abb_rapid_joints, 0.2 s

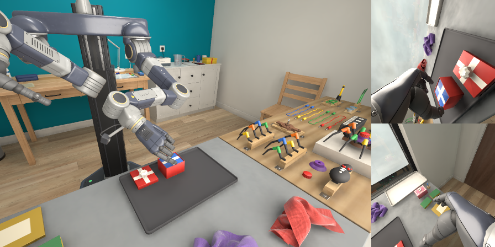R joints -46 73 52 96 -44 -98 33, 582 -88 272, 24 62 -75, 72 -63 -29, 96, tips 15 -12 123, 21 106 124, 4 106 125, -13 107 122, -28 104 102. L joints 28 58 -80 85 3 -107 41, 546 250 73, -16 63 -76, -97 -25 -1, 43, tips 15 -7 124, 15 -86 126, 6 -43 74, -10 -40 65, -22 -40 58. Torso joints 523. Base. Camera 1029 140 451, -84 29 -45, 31 95 4
T_ROB_R: MoveAbsJ [-46.1,73.0,52.2,95.7,-44.0,-98.0,33.2], vmax, fine, tool0;
T_ROB_R: g_MoveTo 96.0;
T_ROB_R: Set_thumb [14.9,-12.0,123.1];
T_ROB_R: Set_index [21.1,105.6,124.2];
T_ROB_R: Set_middle [3.9,106.3,125.3];
T_ROB_R: Set_ring [-12.5,106.7,121.6];
T_ROB_R: Set_little [-28.2,104.3,102.2];
T_ROB_L: MoveAbsJ [28.1,57.6,-79.8,84.9,3.3,-107.1,41.4], vmax, fine, tool0;
T_ROB_L: g_MoveTo 42.7;
T_ROB_L: Set_thumb [15.5,-6.9,124.3];
T_ROB_L: Set_index [15.0,-85.8,125.6];
T_ROB_L: Set_middle [6.5,-43.4,73.7];
T_ROB_L: Set_ring [-9.8,-40.3,65.3];
T_ROB_L: Set_little [-22.0,-40.2,58.1];
Set_torso [523.0];
Set_base [0.0,0.0,0.0];

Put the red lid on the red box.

T_ROB_L: MoveAbsJ [27.0,57.4,-81.0,87.2,3.3,-104.7,39.2], vmax, fine, tool0;
T_ROB_L: g_MoveTo 42.5;
T_ROB_L: Set_thumb [15.4,-7.7,124.3];
T_ROB_L: Set_index [15.1,-85.8,125.6];
T_ROB_L: Set_middle [6.5,-43.5,74.1];
T_ROB_L: Set_ring [-9.8,-40.3,65.9];
T_ROB_L: Set_little [-21.9,-40.2,58.1];
Set_base [-0.2,0.0,0.0];
